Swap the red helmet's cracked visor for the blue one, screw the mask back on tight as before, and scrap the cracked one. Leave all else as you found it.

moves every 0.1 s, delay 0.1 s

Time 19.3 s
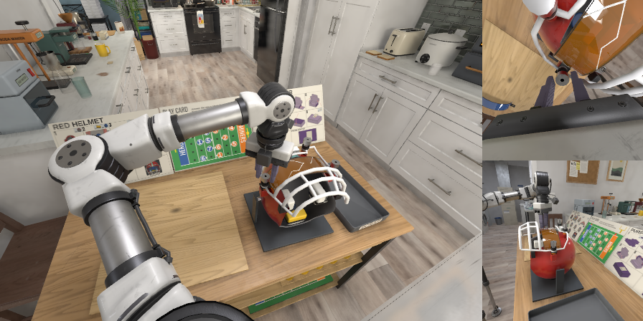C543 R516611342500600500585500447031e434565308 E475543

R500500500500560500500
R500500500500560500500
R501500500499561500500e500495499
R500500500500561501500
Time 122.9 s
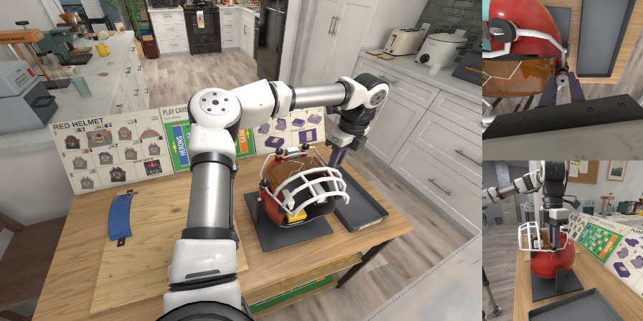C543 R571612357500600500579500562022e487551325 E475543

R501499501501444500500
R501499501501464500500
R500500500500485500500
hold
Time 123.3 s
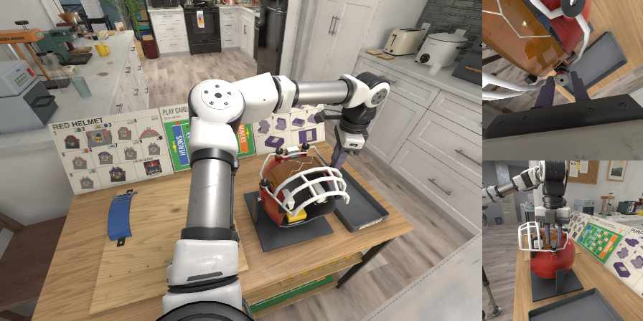C543 R571611357500600500517500599031e487547324 E475543

hold
hold
hold
R500500499500525500500
R499500499500549500500
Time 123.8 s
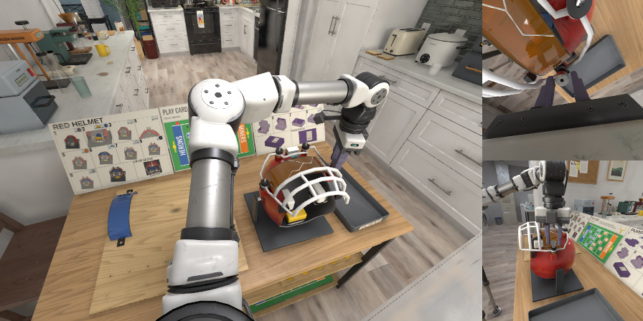C543 R571611357500600500514500599031e487547324 E475543

R499500500500559500500
R500500500500560500500
R500500500500560500500
R500500500500560500500
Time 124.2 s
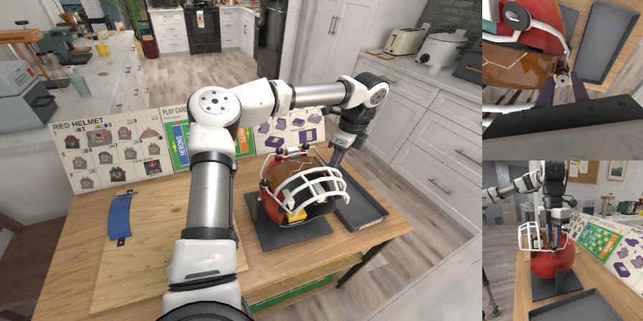C543 R571611357500600500579500562031e486551325 E475543

R500500500500560500500
R500501500500561500500
R500500500500561500500
R500500500500560500500
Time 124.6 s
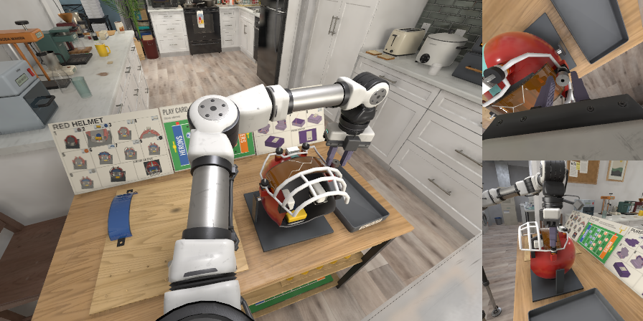C543 R571611357500600500598500480031e486556326 E475543

R500500500500560500500
R500500500500560500500
R500500500500560500500
R500500500500560500500
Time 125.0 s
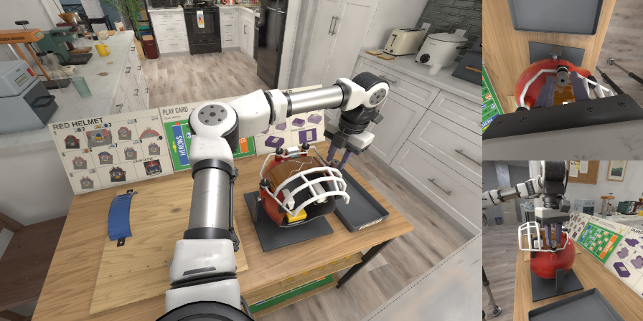C543 R571611357500600500539500408031e486560328 E475543

R500501500500561500500
R500501500500561500500
R500500500500560500500
R500500500500560500500
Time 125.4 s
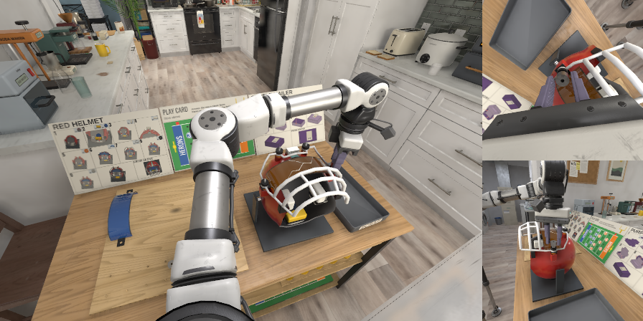C543 R571611357500600500465500407031e486563328 E475543

R500500499500560500500
R500500500500560500500
R500500500500560501500
R500500500500561501500
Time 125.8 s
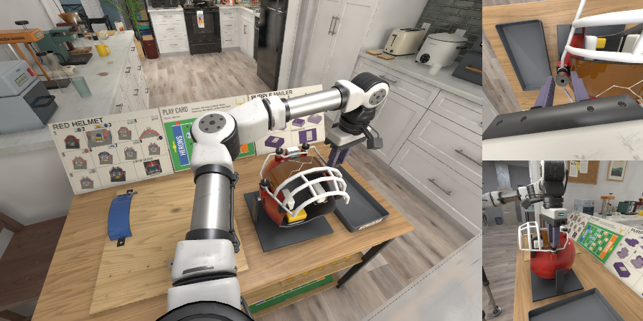C543 R571611357500600500403500476031e486566329 E475543

R500500500500561500500e502509502
R500500500500560500469
R500501500500560500500
R500500500500556500500
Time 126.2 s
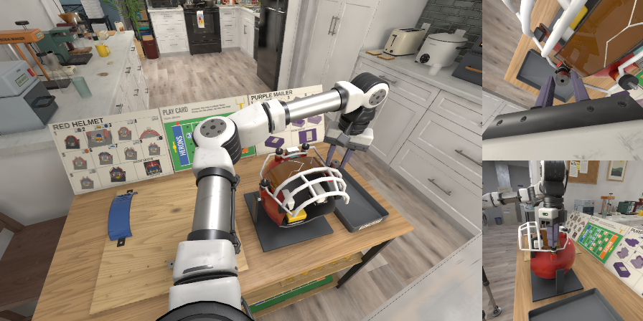C543 R571611357500600500413500549031e487568329 E475543

R500500500500536500500
R500500500500515500500
hold
hold
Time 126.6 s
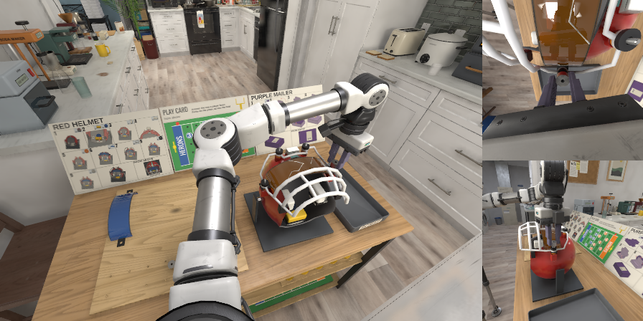C543 R571611357500600500451500587024e487569329 E475543

hold
hold
R500500500500476500500
R500500500500452500500
R500500500500440500500
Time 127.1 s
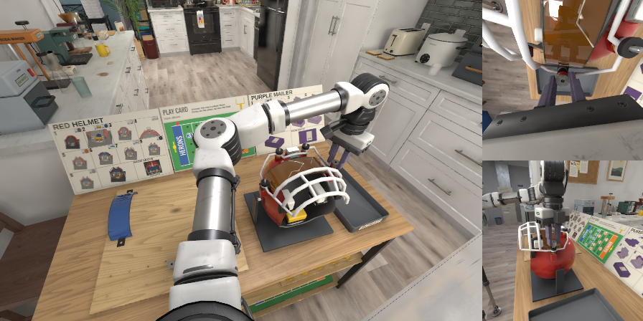C543 R571611357500600500433500575024e487569329 E475543

R500500500500439500500
R500500500500439500500
R500500500500440500500
R500499500500440500500
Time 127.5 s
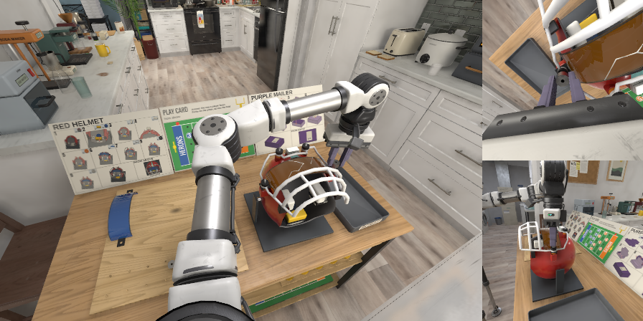C543 R571611357500600500400500498024e486567329 E475543

R500499500500440500500e499497499
R500499500500440500500
R500499500500439500500
R500499500501439500500
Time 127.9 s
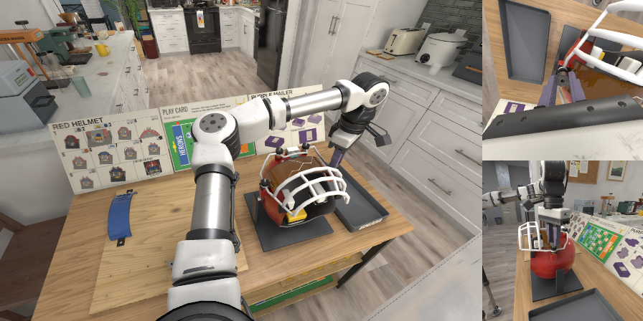C543 R571611357500600500436500423024e486565328 E475543

R499499500501440500500
R499499500500440500500
R500499500500439500500
R500499500500439500500
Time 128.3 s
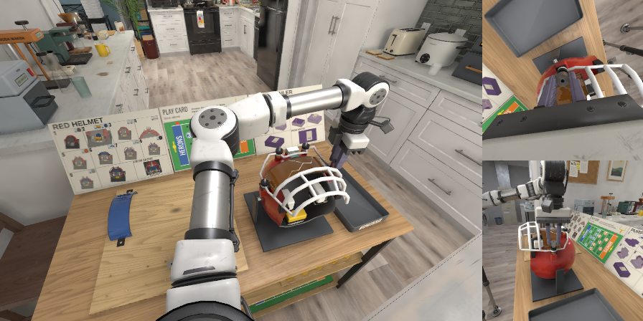C543 R571611357500600500518500402024e486561328 E475543

R500499500500440500500
R500499500500440500500
R500499499501440500500
R500499499501440500500e500493498
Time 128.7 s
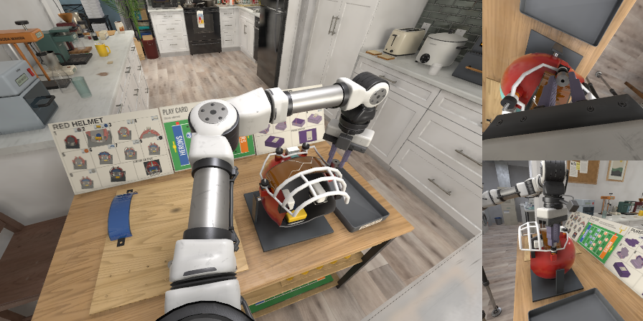C543 R571611357500600500586500450024e486558327 E475543

R500499499500440500500
R500499499500439500500
R500499499500439500500
R500499499500440500500
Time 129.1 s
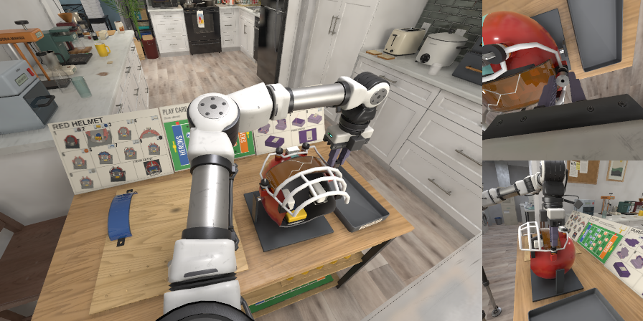C543 R571611357500600500594500534024e486554326 E475543

R500498499500440500510
R500498500500440500508
R500498500500444500500
R501498500500463500500
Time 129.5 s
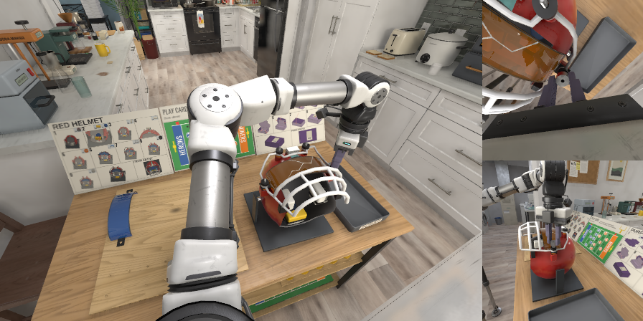C543 R571611357500600500537500593024e487549324 E475543

hold
R500501500
hold
hold
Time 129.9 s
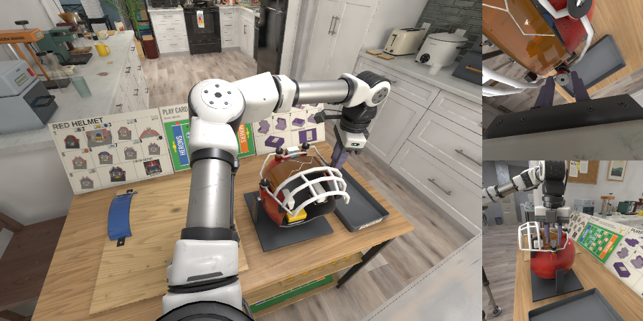C543 R571611356500600500515500599032e487547323 E475543

hold
R500500500500524500500
R500500500500548500500
R499500500500559500500
R499500500500560500500
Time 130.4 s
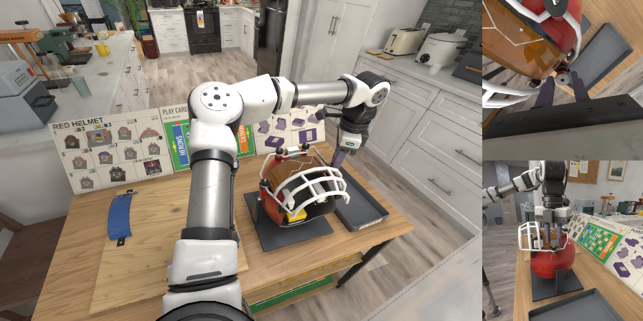C543 R571610357500600500546500589032e487549324 E475543

R500500500500560500500
R500501500500560500500
R500500500500560500500
R500501500500561500500
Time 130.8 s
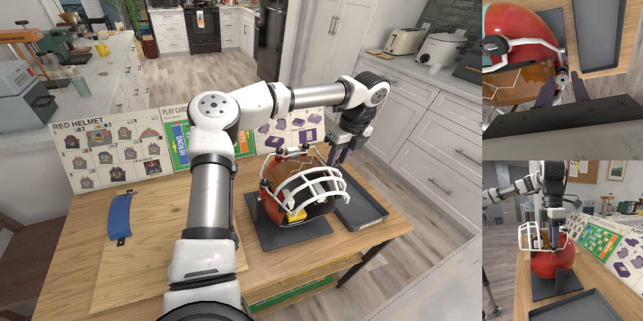C543 R571610357500600500597500523032e486554326 E475543

R500500500500561500500
R500500500500560501500
R500500500500560500500
R500500500500560500500
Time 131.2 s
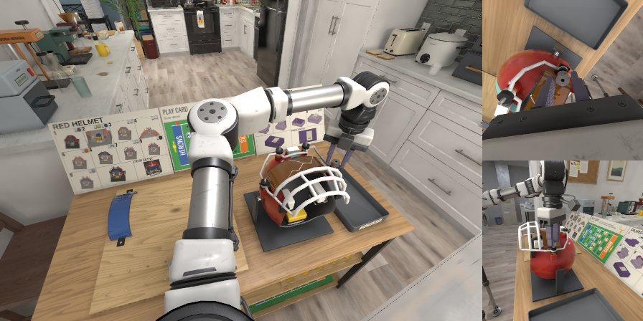C543 R571610357500600500581500441032e486558327 E475543

R499501500500560500500
R500500500500561500500
R500500500500561500500
R500500500500560501500
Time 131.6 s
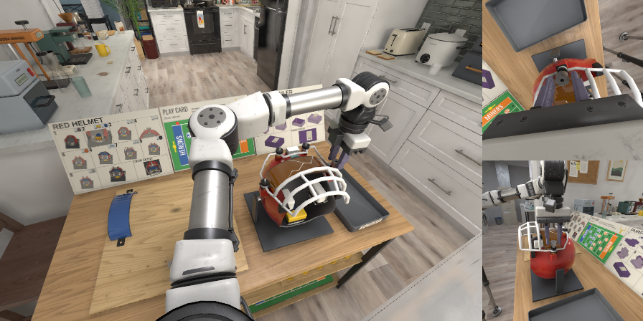C543 R571611357500600500507500400032e486561328 E475543

R500500500500560501500
R501500500500560500500
R500500500499560500500
R500501500499560500500
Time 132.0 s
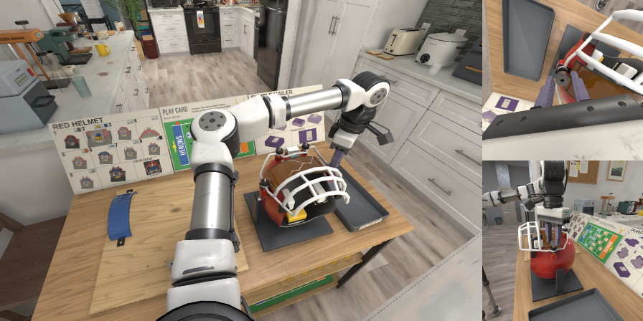C543 R571610357500600500429500430032e486564328 E475543

R500500500500560500500
R500500500500561500500
R500500500500561500500
R500500500500560500468e503508502
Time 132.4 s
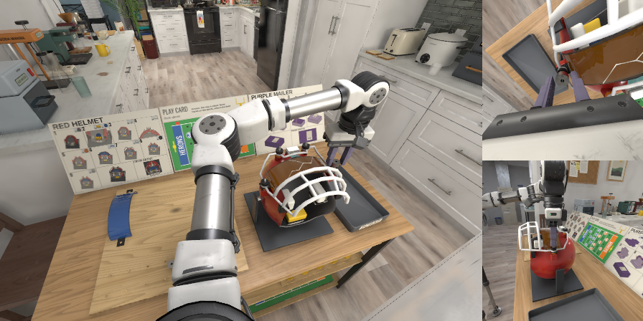C543 R571610357500600500400500509032e486566329 E475543

R500500500500560500500
R500500500500556500500
R500501500500536500500
R500500500500515500500
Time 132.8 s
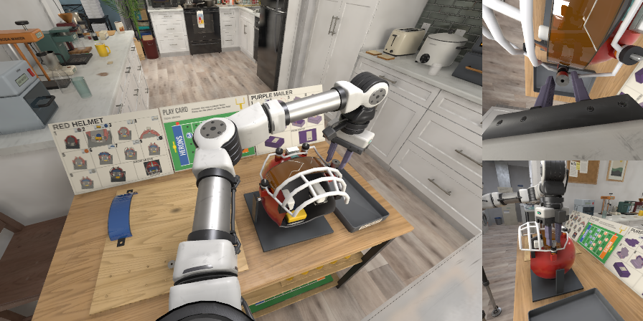C543 R571611357500600500440501580032e487569329 E475543

hold
hold
hold
hold
R500500500501476500500
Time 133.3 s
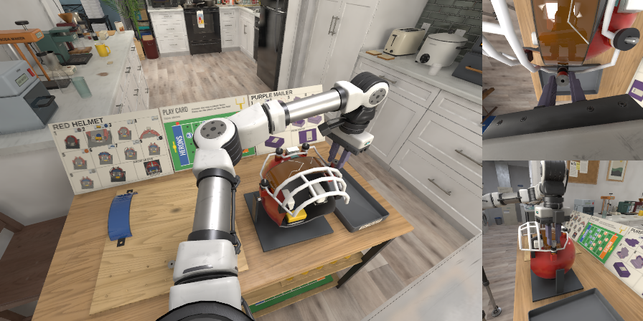C543 R571611357500600500451501587024e487569329 E475543

R500501500501452500500
R500501500500440500500
R500500500500440500500
R500500500500439500500
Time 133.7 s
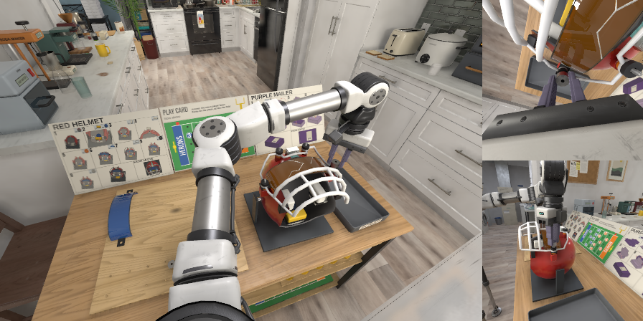C543 R571611357500600500408500540024e486567329 E475543

R500500500500439500500
R500500500500440500500
R500500500500440500500e501499500
R500500500500440500500
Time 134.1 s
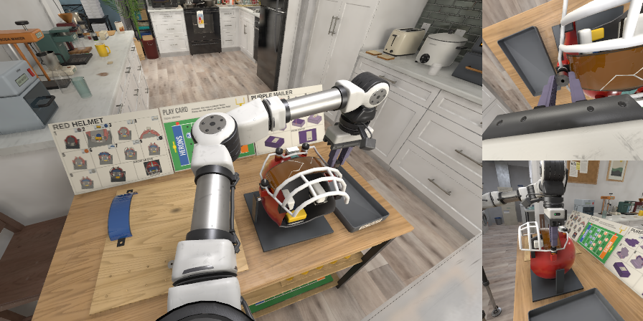C543 R571611357500600500406500466024e486565329 E475543

R499500500500439500500
R499500500500439500500
R499500500500440500500
R499500500500440500500
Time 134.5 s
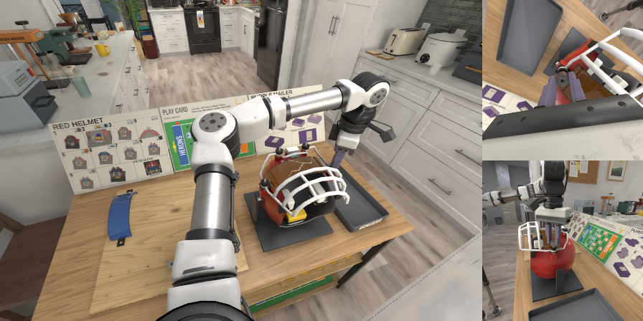C543 R571611357500600500465500406024e486564328 E475543

R499500500500439500500
R499500500500439500500
R499500500500440500500
R499500499500440500500
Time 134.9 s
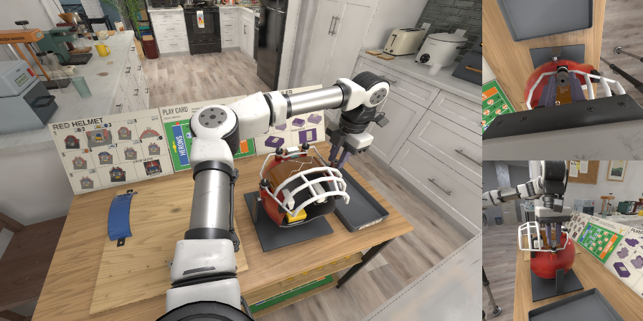C543 R571611357500600500549500413024e486561328 E475543

R499500499500440500500
R500500499500440500500
R500500499500439500500
R500500499500439500500
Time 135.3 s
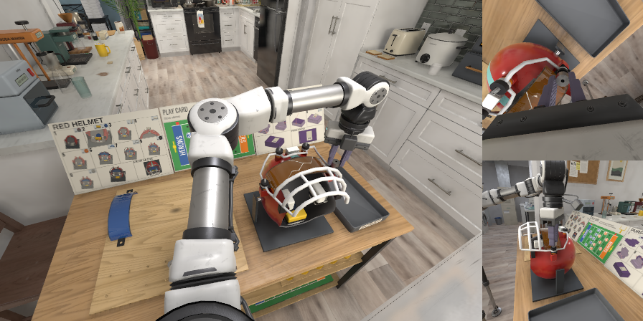C543 R571611357500600500598500480024e486557327 E475543

R500499499500440500500
R500499499500440500500
R500499499500440500510
R500499499500440500508
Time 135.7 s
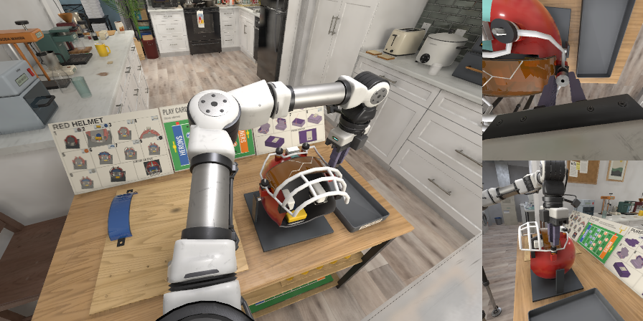C543 R571611357500600500579500562024e486552325 E475543

R500499500500444500500
R501499500500463500500
hold
R500500500
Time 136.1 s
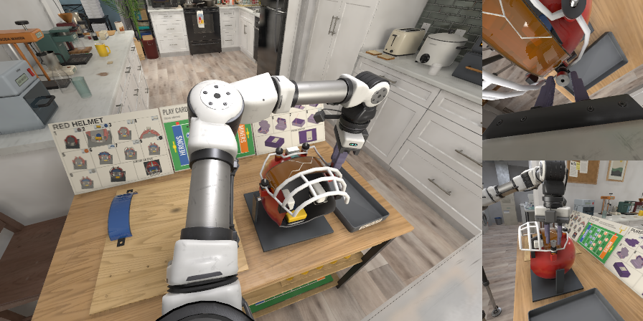C543 R571611357500600500517500599032e487547324 E475543

hold
hold
hold
R500500500500524500500
R500500500500548500500
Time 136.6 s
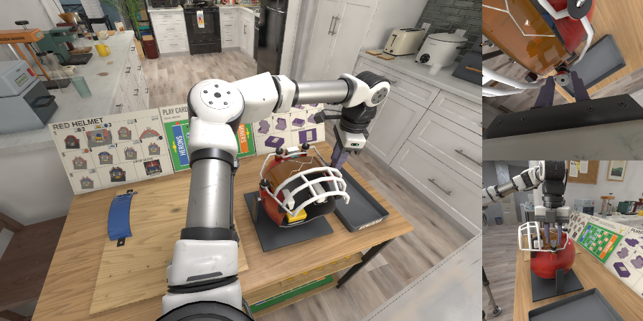C543 R571610357500600500515500599032e487547324 E475543

R500501500500559500500
R500501500500560500500
R500500500500560500500e498515505
R499500500500560500500
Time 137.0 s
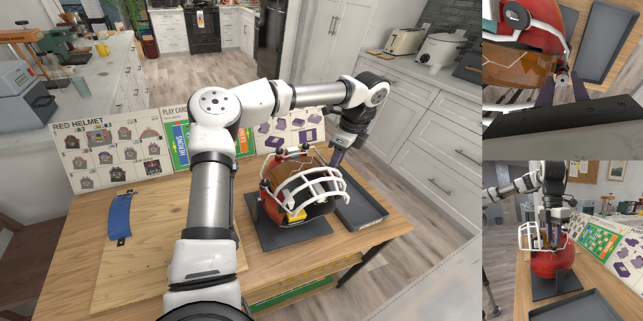C543 R571611356500600500579500562032e486552325 E475543

R500500500500560500500
R500500500500561500500
R500501500500561500500
R500501500500560500500
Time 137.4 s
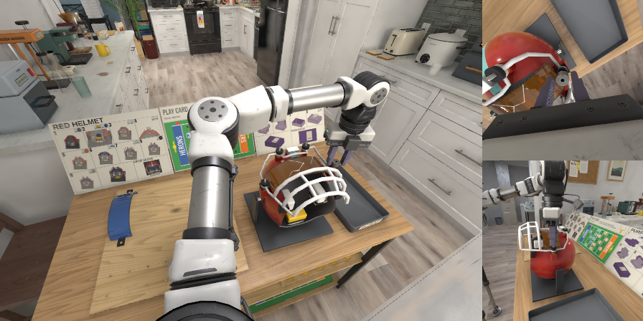C543 R571611357500600500595500469032e486558327 E475543

R500500500500560500500
R500500500500560500500
R500500500500560500500
R500500500500560500500
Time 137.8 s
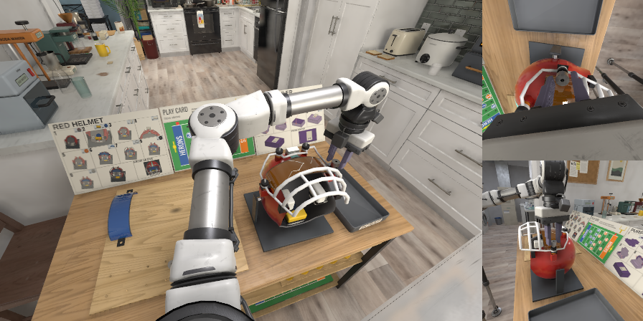C543 R571611357500600500548500413032e486560328 E475543

R500500500500561500500
R500500500500561501500
R500501500500560501500
R500500500500560500500
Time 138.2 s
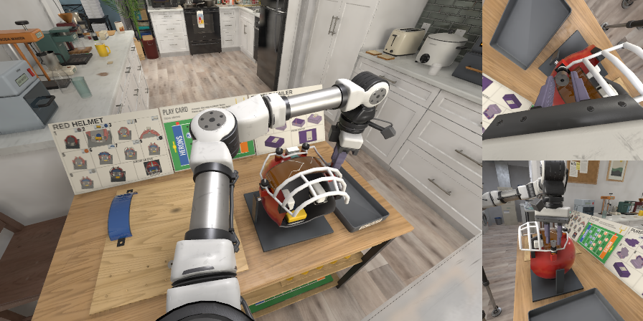C543 R571611357500600500465500407032e486563328 E475543

R500500500500560500500
R500500500500560500500
R500500500500560500500
R500500500499561500500
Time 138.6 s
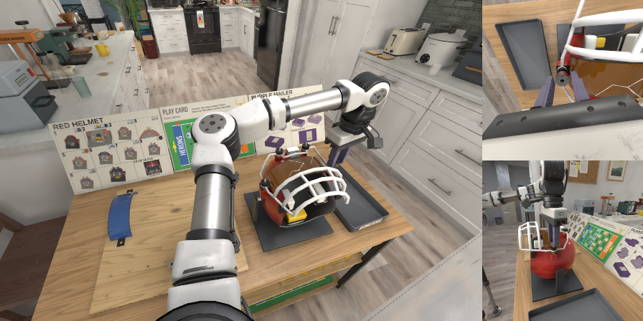C543 R571611357500600500406500466032e486565329 E475543

R500500500500561501500e501508501
R500501500500560500468
R500500500500560500500
R500500500500556500500
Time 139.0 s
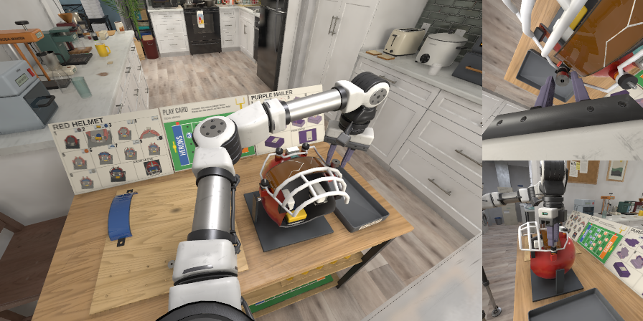C543 R571611357500600500413500550032e486568329 E475543

R500500500500536500500
R500501500500515500500
hold
hold
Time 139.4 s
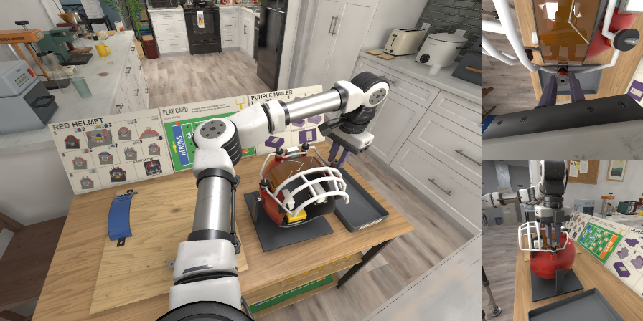C543 R571611357501600500451500587022e487569329 E475543

hold
hold
R500500500500475500500
R500500500500451500500
R500500500500440500500
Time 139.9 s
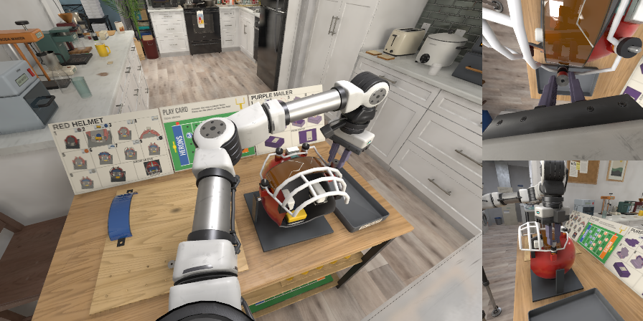C543 R571611357501600500433500574022e487569329 E475543

R500500500500440500500
R500500500500440500500
R500500500500440500500e501498500
R500500500500440500500
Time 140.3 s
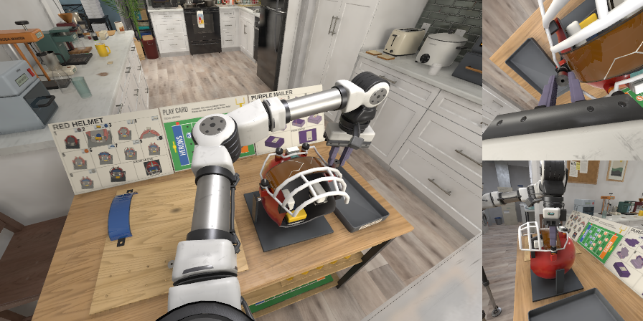C543 R571611357500600500400500498022e486566329 E475543

R500500500500440500500
R500500500500439500500
R499500500500439500500
R499500500500440500500
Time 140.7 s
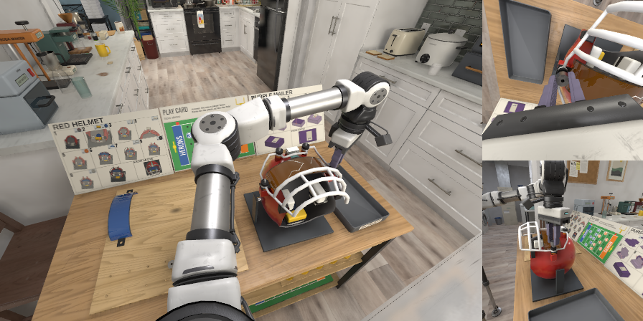C543 R571611357500600500437500422022e486565329 E475543

R499500500500440500500
R500500500500439500500
R500500500500439500500
R499500500500440500500
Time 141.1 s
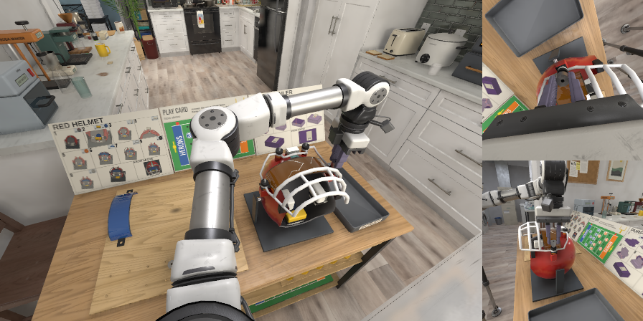C543 R571611357500600500518500402022e486562328 E475543

R499500500500440500500
R499500500500440500500
R500500500500440500500
R500500500500439500500e500494498
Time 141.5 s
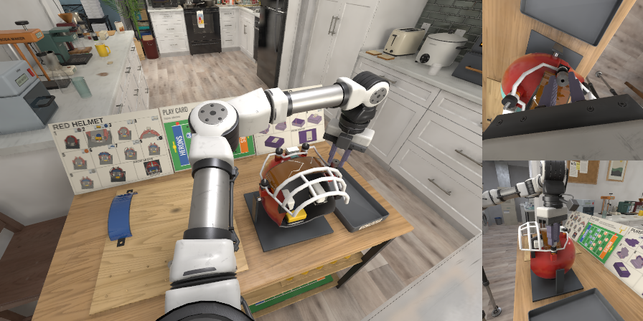C543 R571611357500600500586500450022e486558327 E475543

R500500500500439500500
R500499500500440500500
R500499500500440500500
R500499500500440500500
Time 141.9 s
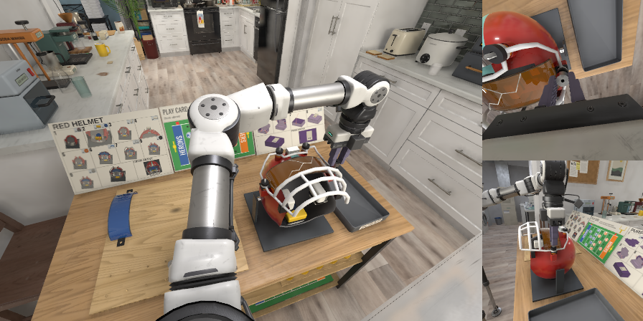C543 R571610357500600500594500533022e486555326 E475543

R500499500501440500510
R500499500501439500509
R500499500500443500500
R500499500500464500500
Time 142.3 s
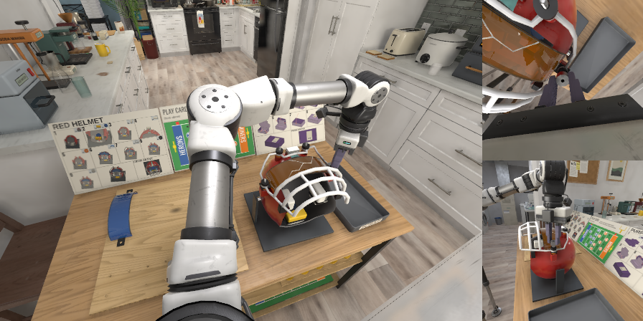C543 R571610357500600500536500593029e487550324 E475543

R500500500500486500500
hold
hold
hold
hold
